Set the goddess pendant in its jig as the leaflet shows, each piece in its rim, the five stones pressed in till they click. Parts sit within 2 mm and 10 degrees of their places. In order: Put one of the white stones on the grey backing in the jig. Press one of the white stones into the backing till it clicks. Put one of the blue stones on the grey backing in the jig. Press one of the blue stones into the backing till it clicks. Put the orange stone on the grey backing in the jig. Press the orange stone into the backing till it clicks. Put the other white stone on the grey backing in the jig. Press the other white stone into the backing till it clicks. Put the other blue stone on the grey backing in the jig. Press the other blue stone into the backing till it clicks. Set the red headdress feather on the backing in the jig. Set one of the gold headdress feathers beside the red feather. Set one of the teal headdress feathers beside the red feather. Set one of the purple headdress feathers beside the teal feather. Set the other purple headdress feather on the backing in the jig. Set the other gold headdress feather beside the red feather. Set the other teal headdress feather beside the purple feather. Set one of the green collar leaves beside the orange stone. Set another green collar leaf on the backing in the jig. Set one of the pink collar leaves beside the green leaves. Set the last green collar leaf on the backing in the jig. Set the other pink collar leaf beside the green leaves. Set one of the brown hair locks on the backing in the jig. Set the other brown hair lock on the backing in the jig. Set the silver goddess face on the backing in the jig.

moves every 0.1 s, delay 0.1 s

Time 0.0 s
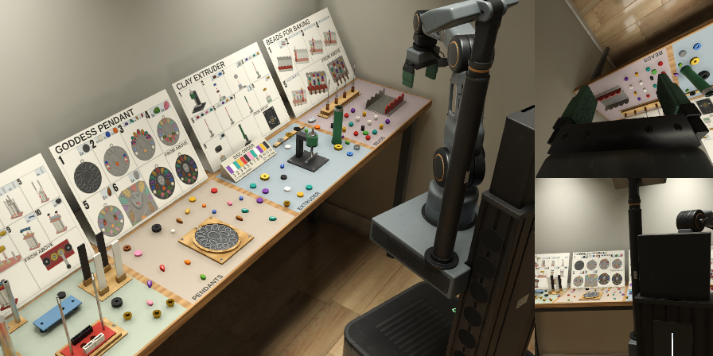C534 R618720716499600501419500442094e628661632

hold
B501500504
B502500515
B504500530
R499500500 B506500546
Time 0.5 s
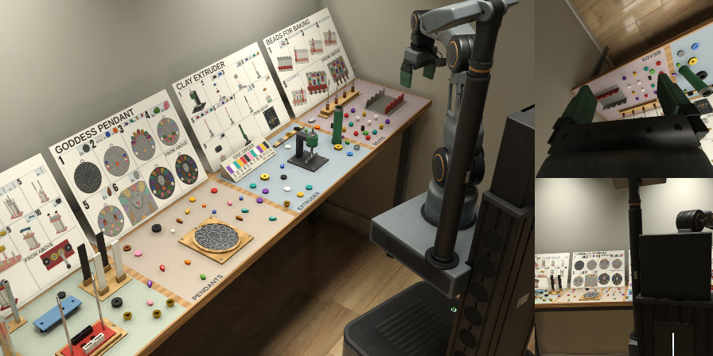C534 R611720715499600500422500437094e626661632

B508500557
R499500500 B509501566
B510501572
B510501574
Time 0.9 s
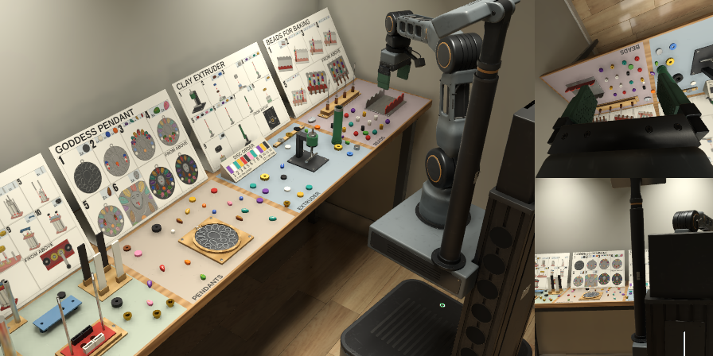C534 R586720710499600500436500423094e619661632

B510501572
B509501567
B508501561
B507501550
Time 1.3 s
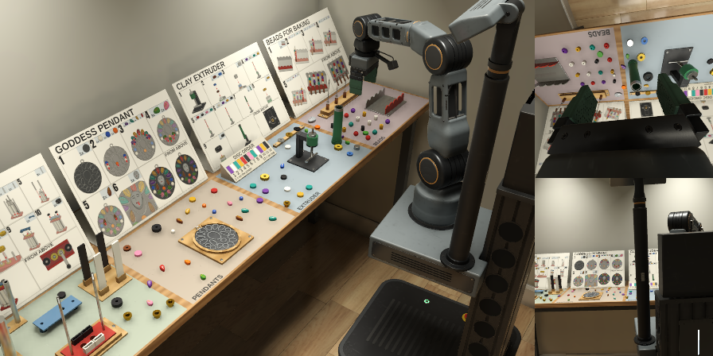C534 R567720702499600500450500413094e611661631

B505500538
B503500523
hold
R501500501
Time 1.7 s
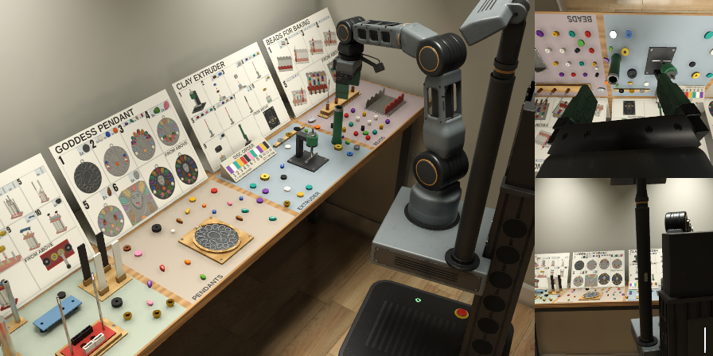C534 R558720698499600500458500409094e609661630

hold
hold
hold
R503500499499503498460
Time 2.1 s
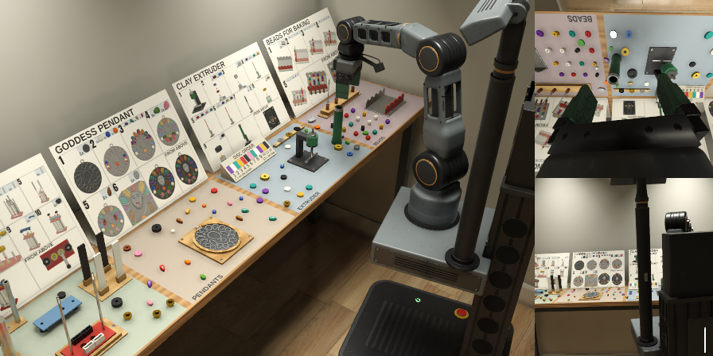C534 R559720698499600500457500410094e609661630

R508499497498507496460
R514498495496514493460
R518498494494520490500
R520498496490526488460
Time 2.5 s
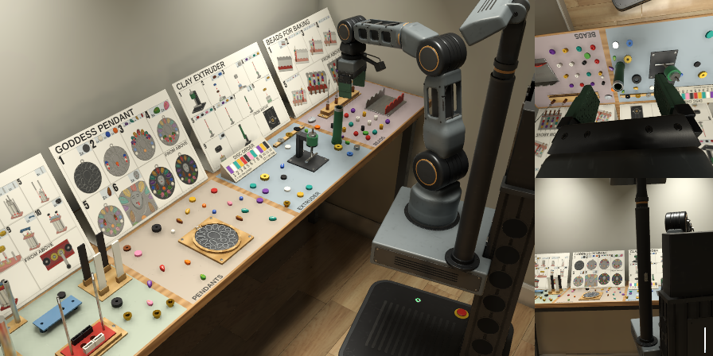C534 R564719696508599494441500420077e609661631

R519497498487529487460
R515497502486530488464
R510498505484530489500
R505502510483530491500
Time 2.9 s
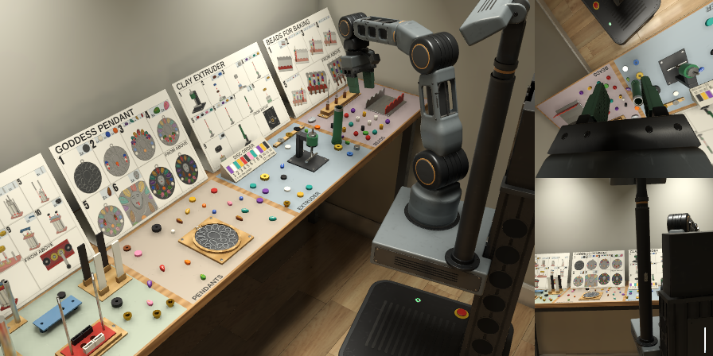C534 R571718697517592463409500458037e605664640

R501506514483530494500
R497513518482530496500
R493519522482530498500
R488527526482530500500
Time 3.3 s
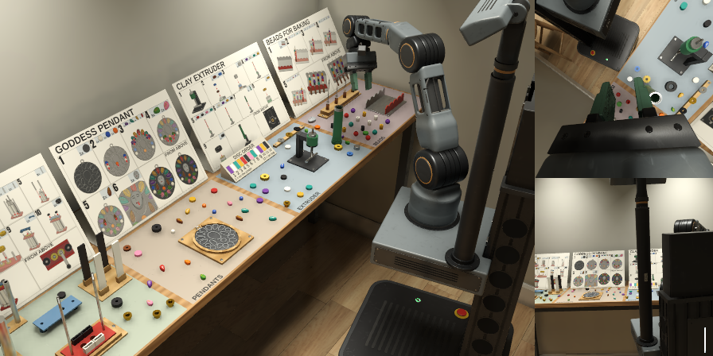C534 R570723704502579439400500496032e601672658

R485533529482530502500
R483540530484527504500
R483544528487523505500
R486546520491517504500
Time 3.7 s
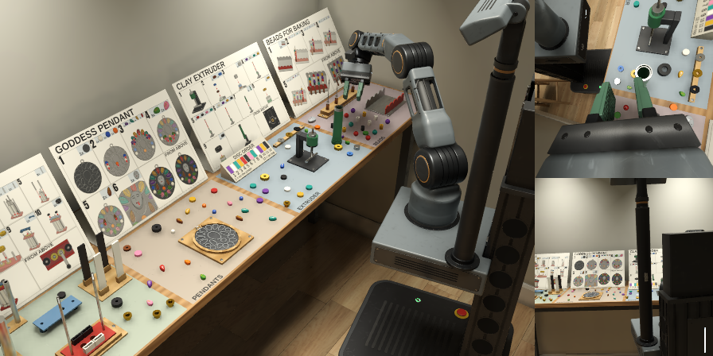C534 R563739717472562427406500535032e600687675

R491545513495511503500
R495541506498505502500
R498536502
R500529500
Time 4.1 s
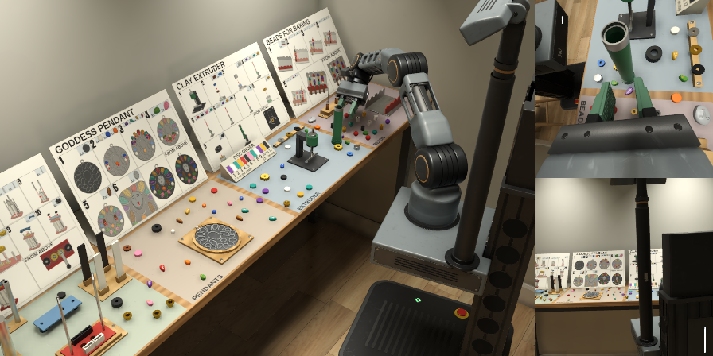C534 R560757720464557426410500544032e600696682

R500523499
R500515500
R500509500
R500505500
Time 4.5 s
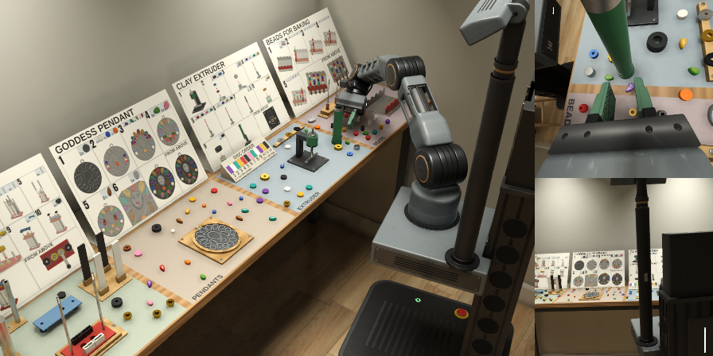C534 R560764720464557427410500544032e599699684

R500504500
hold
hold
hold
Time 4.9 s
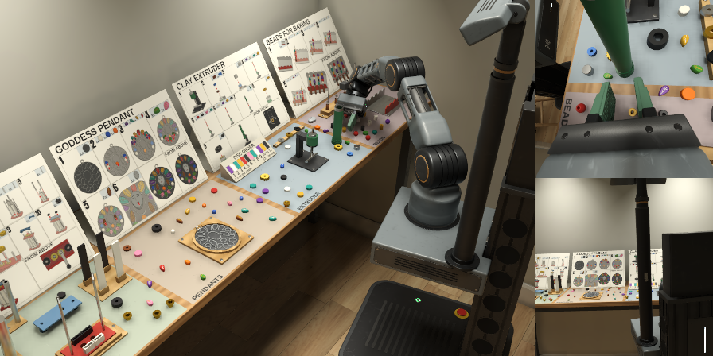C534 R560765720464557427410500544032e599699684

R499499501501503499496
R496498503502507498500
R493496505505514497500
R489496507507520495500
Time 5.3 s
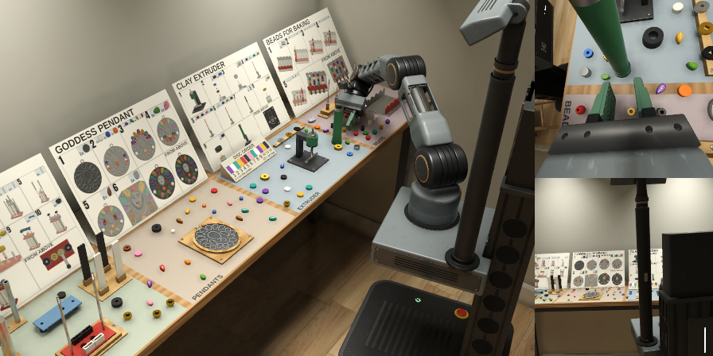C534 R558764722455562436418500557028e600696682

R486496509508525493500
R482497509508527492500
R481500508508529491500
R480503507507529491500
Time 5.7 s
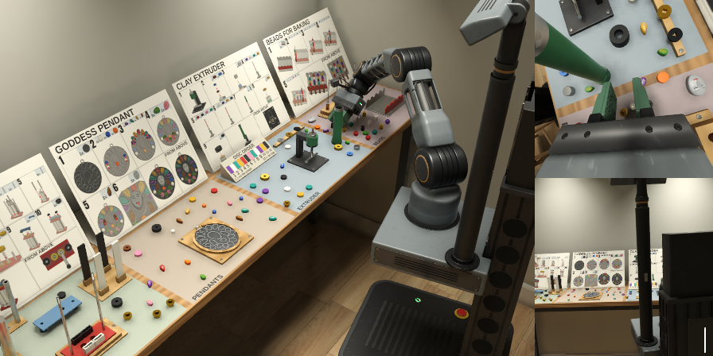C534 R551763725444573460443501582028e601686674

R480505505506526491500
R483505503504522492500
R488504502503516494500
R493503502502510496500
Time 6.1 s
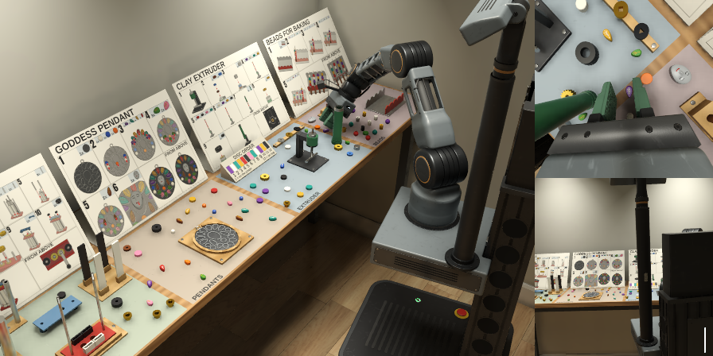C534 R544765726444581484473500596028e598680668

R497501501501505498500
hold
hold
hold
R497502501499500500492
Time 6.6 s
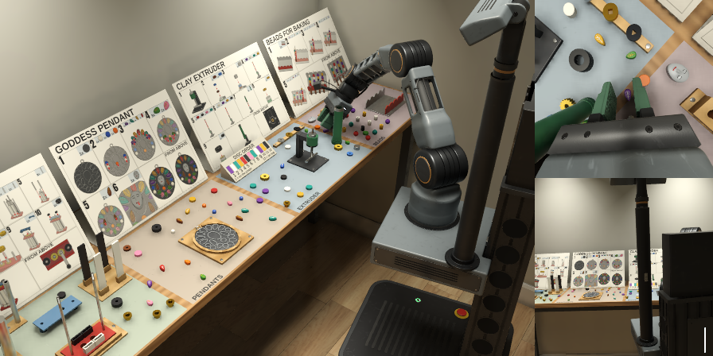C534 R543766727444582487477500597028e598679667

R495503501499501500500
R496505501
R499506500
R500507500
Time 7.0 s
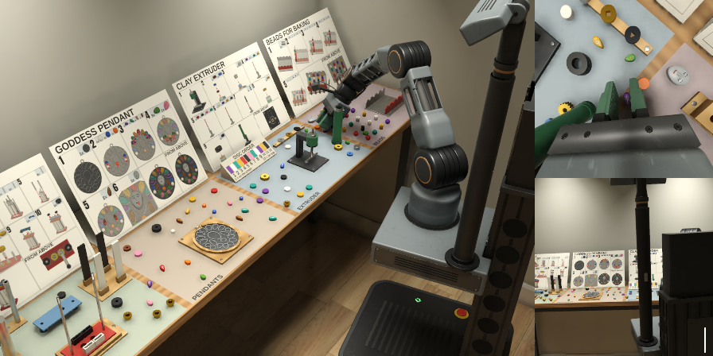C534 R542768727444582487478501598020e597681668

R500507500
R501505500
R501503500
R500501500
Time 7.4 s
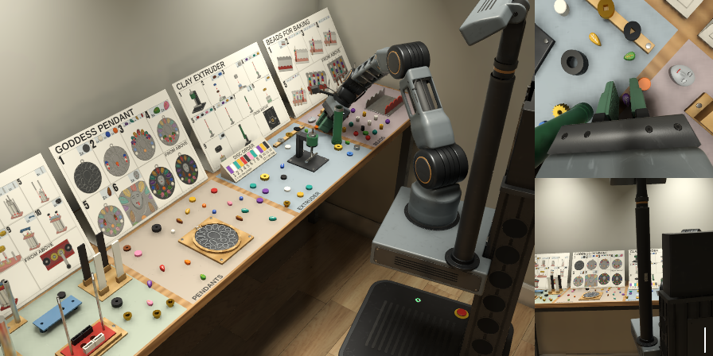C534 R542770727444582487478501598020e597682669

hold
R500500500500500500490
hold
hold
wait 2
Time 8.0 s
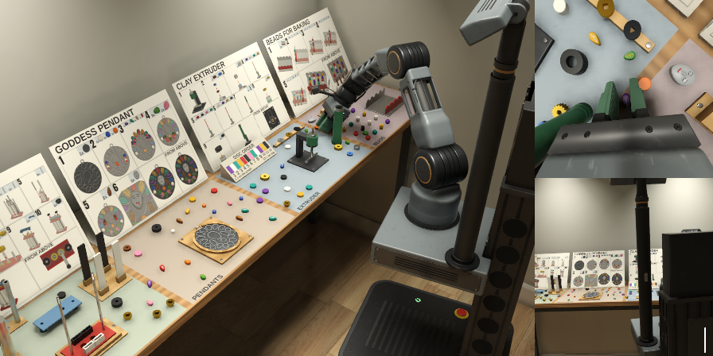C534 R542770727444582487478501598012e597682669

hold
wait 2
R500495500
R500489500501500500500
R500478500
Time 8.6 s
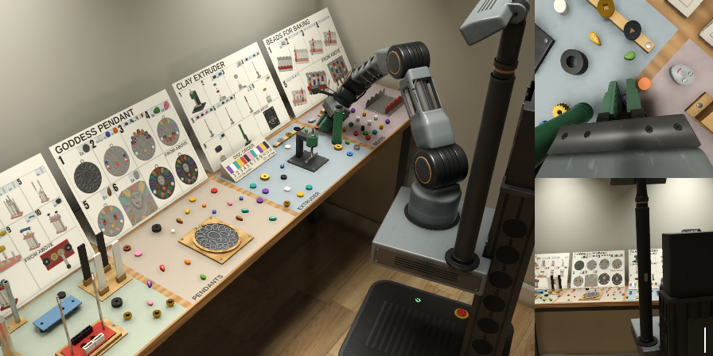C534 R542769727444582487478500598012e597681668

R500469500
R500461500
R500456500
R500454500
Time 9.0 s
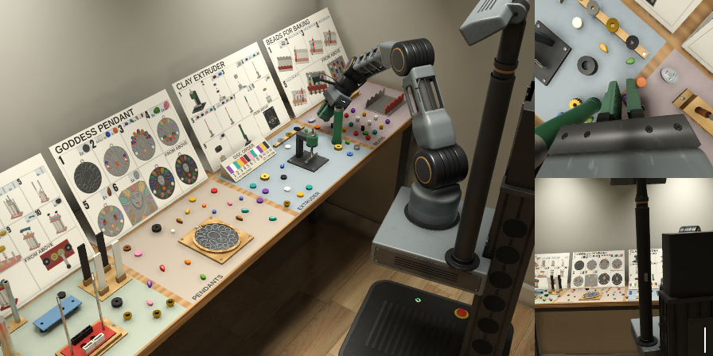C534 R542754727444582488478500598012e600675662

R500454500
R500458497
R501462492
R502471479
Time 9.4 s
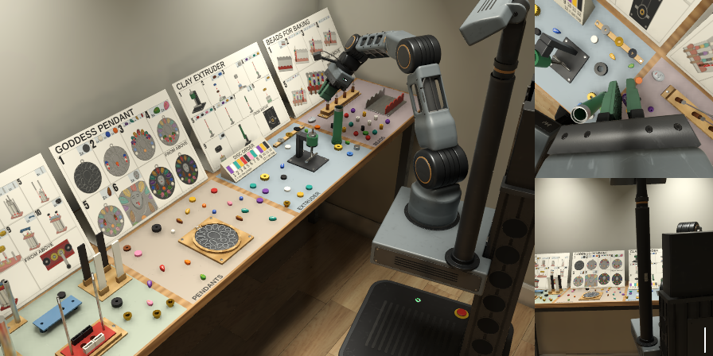C534 R542735726444582488478500598012e602671656

R504481466500499500500
R505490452500498500500
R504498443500497500500
R501505440499497500500
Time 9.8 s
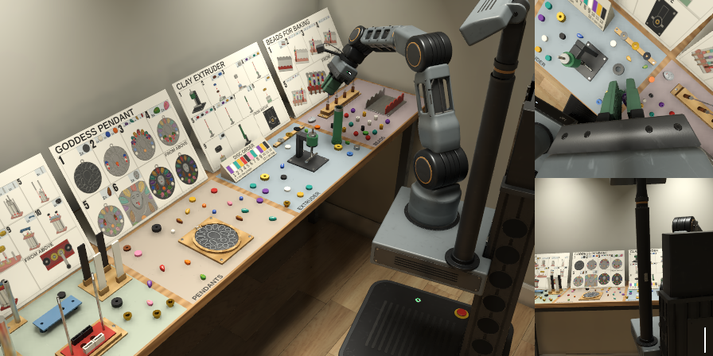C534 R544728710444582487476499597012e607663640

R499511442499497500500
R495518444500497500500
R492524446500497500500
R488531448499497500500
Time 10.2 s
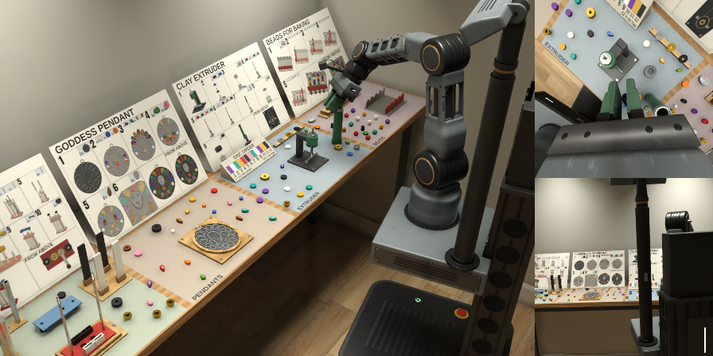C534 R543736682445582485472499596012e613660625

R486537452499497500500
R482542454500497500500
R479544457500497500500
R479541463
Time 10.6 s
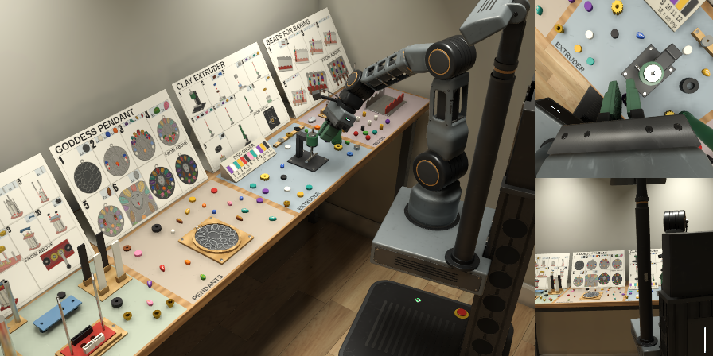C534 R537751664446582482469500595012e611660625

R481536470500498500500
R485530479
R490523488
R495515495
